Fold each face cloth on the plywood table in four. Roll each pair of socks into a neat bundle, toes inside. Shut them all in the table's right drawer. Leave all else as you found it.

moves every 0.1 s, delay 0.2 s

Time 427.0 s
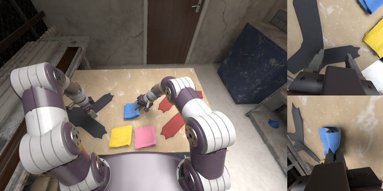C552 R488681363443582500582557499011e532581319 L421667348508600505558499418064e434555304 E500552

R510508499
R508506498
R505504498
R502501499
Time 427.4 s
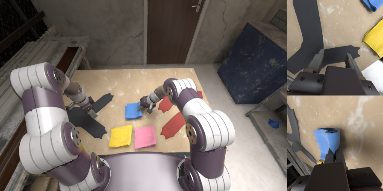C552 R492685363443582500582557499011e534584320 L421667348508600505558499418064e434555304 E500552

hold
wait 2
R501499499500500501531
hold
hold
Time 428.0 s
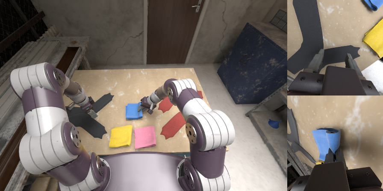C552 R493686363443582500582557499011e535584320 L421667348508600505558499418064e434555304 E500552

hold
hold
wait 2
R504495499501500499500
R509490499501500498500
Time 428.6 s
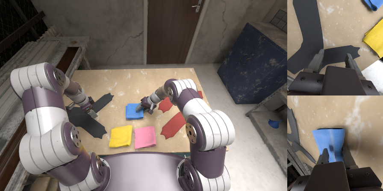C552 R493686363442582500582558499042e535585320 L421667348508600505558499418064e434555304 E500552

R513485499500500497500
R516481499500499496500
R519480499502496492500
R520481499503493489500
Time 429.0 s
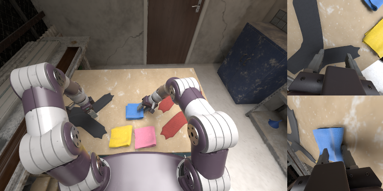C552 R497683363445583500583555499042e537581319 L421667348508600505558499418064e434555304 E500552

R519481499503492487500
R518483499503492486500
R515486499503493488500
R511489500502495492500
